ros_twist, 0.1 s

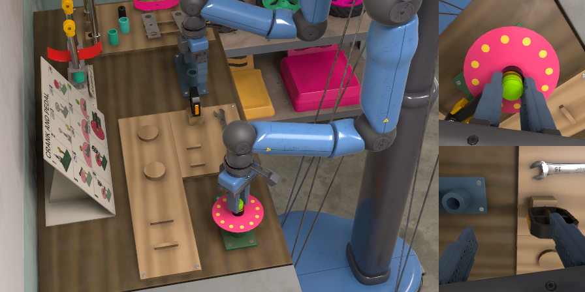R 393 -283 974, 0 0 -100, -17 99 0, 88. L 379 208 941, 0 0 -100, 78 63 0, 25. Base. Camera 644 1333 2295, -14 -69 -71, -98 20 -1

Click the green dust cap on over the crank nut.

right_twist: {linear: {x: 0.000, y: 0.000, z: 0.000}, angular: {x: 0.00, y: 0.00, z: 0.00}}
right_gripper: {position: 0.088}
left_twist: {linear: {x: 0.000, y: -0.001, z: -0.026}, angular: {x: 0.00, y: 0.00, z: 0.00}}
left_gripper: {position: 0.015}
cmd_vel: {linear: {x: 0.000, y: 0.000}, angular: {z: 0.00}}
